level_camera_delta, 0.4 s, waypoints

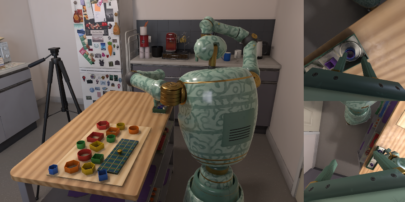R 333 301 1511, 0 100 -1, -93 0 -37, 110. L 38 635 1581, 0 100 1, -85 0 -53, 43. Base. Camera 695, -1 36 93, 100 2 0

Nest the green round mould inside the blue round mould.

R499500500500500500500 L404487394500500500512 B500500500
